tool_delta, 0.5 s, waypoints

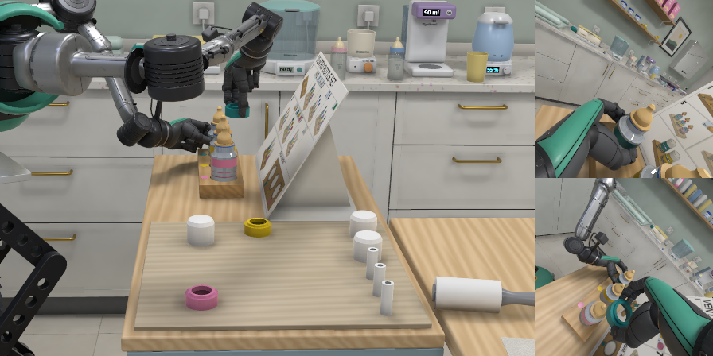R -52 453 1820, 0 100 0, -34 0 94, 44, tips 15 16 124, 23 75 125, 5 75 125, -10 42 56, -22 42 51. L -101 576 1990, 93 36 9, 10 1 -100, 49, tips 15 -15 124, 24 -80 125, 6 -80 125, -10 -43 56, -22 -42 51. Base. Camera 642, 1 32 95, 100 -2 0

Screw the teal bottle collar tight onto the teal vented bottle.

R488622478499499476486t501526494i499490498m500485495r500500500l501500500 L500500500499500499486t501474495i499514498m500513497r500501500l501501501 B500500500
